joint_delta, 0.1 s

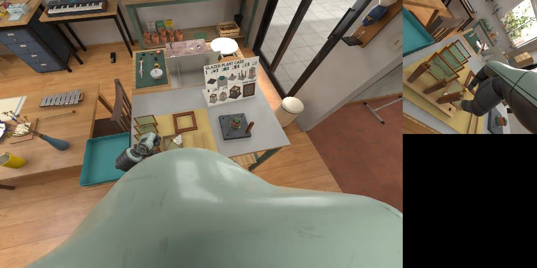R joints -41 -6 126 -36 -97 25, 441 155 198, 2 -28 -96, 100 -3 3, 18, tips 20 30 148, 20 82 150, 8 53 89, -13 49 80. Torso joints 773. Camera 93 -14 934, 45 -11 -89, -23 -97 0

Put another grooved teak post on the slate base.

R497502497504498502499t500500500i500500500m499499499r500500500
